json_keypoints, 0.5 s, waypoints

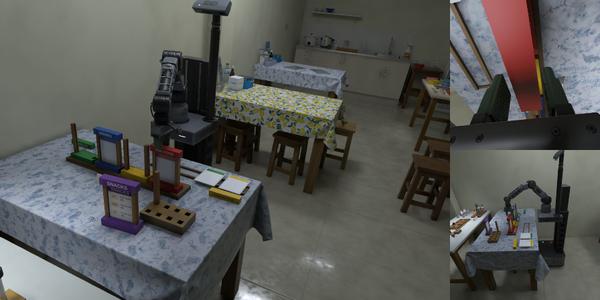R 539 239 233, 1 0 -100, 100 1 1, 44. Base. Camera 1617 1017 839, -83 -36 -42, -43 90 8
{"arm": {"points": [538.6, 238.7, 353.4, 507.4, 238.6, 233.2, 571.0, 239.5, 233.5]}, "base": [0.0, 0.0, 0.000]}

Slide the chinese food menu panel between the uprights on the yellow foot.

{"arm": {"points": [463.6, 286.3, 375.5, 450.4, 285.8, 249.6, 529.1, 287.0, 267.1]}}
